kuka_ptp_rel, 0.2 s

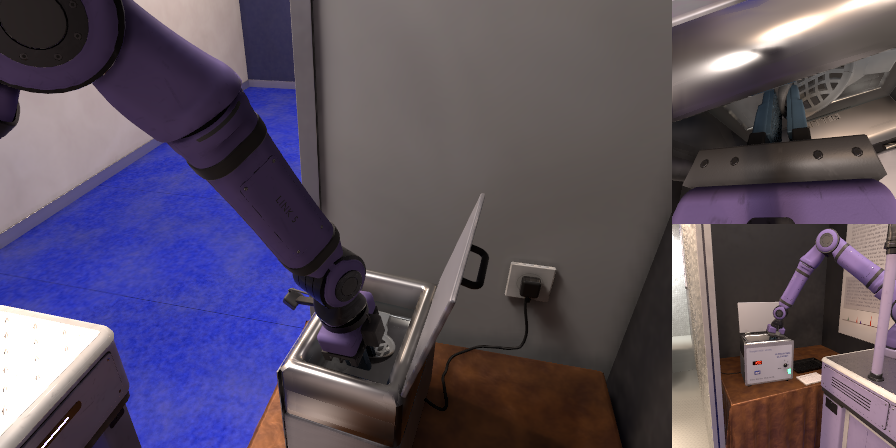R joints -33 47 9 105 -17 14 63, 725 352 214, 18 20 -96, 12 97 22, 10. Camera 844 -170 775, -24 82 -52, 96 27 -2

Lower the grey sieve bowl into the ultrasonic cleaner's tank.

PTP_REL {A1 -0.02, A2 0.08, A3 0.05, A4 -0.12, A5 0.04, A6 0.10, A7 0.00}
GRIP(24.0)
